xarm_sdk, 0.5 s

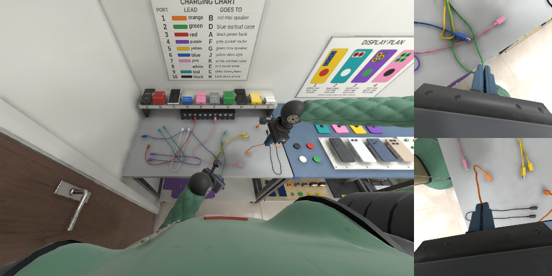R 466 -371 959, 2 13 -99, 99 -14 0, 3. L 376 -119 840, 34 -48 -81, -82 -58 -1, 2. Base. Head -9 54. Camera 128 -18 1551, 57 -9 -81, -16 -99 0
right.set_servo_cartesian([466.1, -371.3, 958.6, 179.9, -7.8, 82.2])
right.set_gripper_position(20)
left.set_servo_cartesian([375.7, -119.2, 839.9, -179.6, -36.1, -54.9])
left.set_gripper_position(18)
base.move(0.0, 0.0, 0.0)
head.move(-9.4, 54.3)

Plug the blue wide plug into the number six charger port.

right.set_servo_cartesian([409.7, -365.9, 861.2, 179.9, -7.9, 81.1])
right.set_gripper_position(0)
left.set_servo_cartesian([375.8, -119.2, 840.0, -179.6, -36.1, -54.9])
left.set_gripper_position(2)
